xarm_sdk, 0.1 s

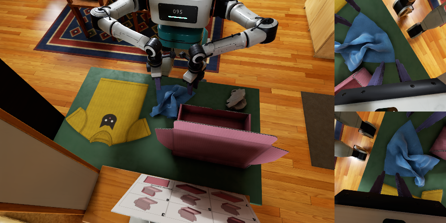R 452 -48 57, 1 0 -100, 96 29 1, 38. L 446 140 50, 0 -1 -100, -90 44 0, 40. Base. Camera 1058 180 903, -46 -15 -87, -22 97 -5
right.set_servo_cartesian([451.8, -47.6, 57.4, 179.6, 0.4, 106.9])
right.set_gripper_position(254)
left.set_servo_cartesian([446.3, 140.0, 49.6, 179.9, -0.4, -116.3])
left.set_gripper_position(265)
base.move(0.0, 0.0, 0.0)

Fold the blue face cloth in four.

right.set_servo_cartesian([445.1, -47.2, 47.4, 180.1, 0.2, 107.5])
left.set_servo_cartesian([446.4, 140.6, 46.8, 179.9, -0.4, -117.6])
